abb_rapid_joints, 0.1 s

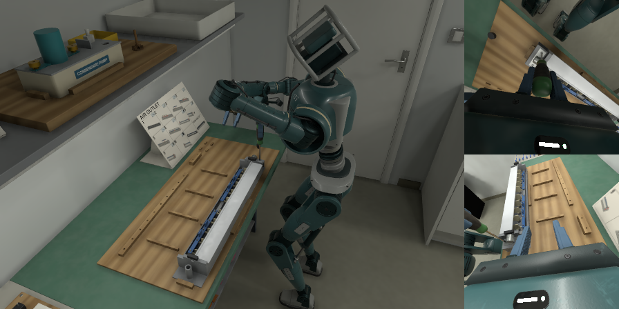R joints 53 42 -56 106 -75 56 -44, 440 -19 1017, 0 87 -50, 100 0 0, 44. L joints 121 21 -105 130 112 -70 124, 269 41 1038, -1 0 -100, -40 92 0, 29. Torso joints 417. Base. Camera -116 1262 1828, 32 -75 -58, -93 -37 -3
T_ROB_R: MoveAbsJ [53.4,42.0,-56.2,106.2,-75.0,56.1,-44.4], vmax, fine, tool0;
T_ROB_R: g_MoveTo 44.3;
T_ROB_L: MoveAbsJ [121.0,21.4,-104.9,129.8,111.9,-70.4,123.9], vmax, fine, tool0;
T_ROB_L: g_MoveTo 28.8;
Set_torso [417.2];
Set_base [0.0,0.0,0.0];

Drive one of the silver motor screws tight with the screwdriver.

T_ROB_R: MoveAbsJ [53.4,41.9,-56.2,106.1,-75.0,56.1,-44.6], vmax, fine, tool0;
T_ROB_L: MoveAbsJ [117.1,21.6,-102.3,129.4,109.6,-73.6,96.0], vmax, fine, tool0;
T_ROB_L: g_MoveTo 0.0;
Set_base [0.1,-0.2,0.0];
